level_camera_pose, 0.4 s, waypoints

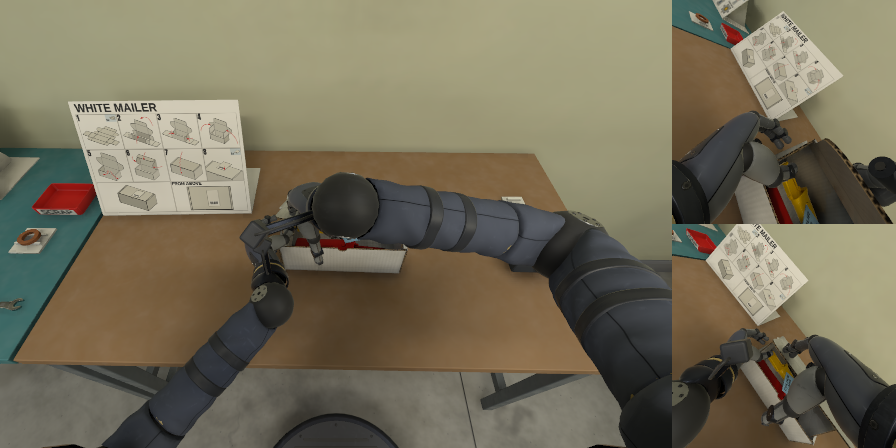R -51 441 326, -4 100 6, -39 -7 92, 96, tips 15 -9 124, 24 103 125, 6 103 125, -10 41 66, -21 39 60. L -121 543 422, 42 29 86, 91 -16 -39, 30, tips 15 -24 125, 24 -69 125, 6 -69 125, -10 -41 66, -21 -40 59. Base. Head 0 52. Camera 1481, 0 79 62, 100 0 0
R487610332496600506461493592096t500500500i500500500m500500500r500500500l500500500 L470636355542529586591484461030t500500500i500500500m500500500r500500500l500500500 B500500500 E500500

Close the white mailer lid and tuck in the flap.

R487610332496600506460493591096i500499500m500499500 L469631344542529586591484461079t500529500i499471500m500471500l500501501 E501499
